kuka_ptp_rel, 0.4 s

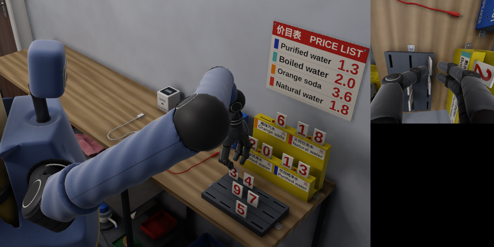R joints 136 25 -117 116 -62 28 146, 671 -37 950, 10 6 -99, 82 56 12, 22, tips 0 -23 177, 15 21 178, -15 21 178. Torso joints 443. Base. Camera 289 -1149 1884, 15 82 -55, 98 -18 -1

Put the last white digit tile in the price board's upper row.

PTP_REL {A1 -0.13, A2 0.07, A3 -0.07, A4 0.03, A5 0.02, A6 -0.17, A7 -0.07}
GRIP(21.9)
